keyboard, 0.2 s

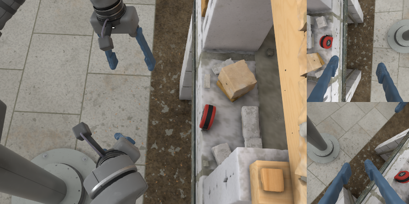R -88 711 183, -13 87 47, 64 -29 71, 32. L -52 701 404, 23 95 -23, -95 27 18, 90. Camera 1934, 0 92 39, 100 0 0

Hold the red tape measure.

R> d30 f15 w14 i6 e10 j4 L> d34 f18 s7 k7 q14 j1
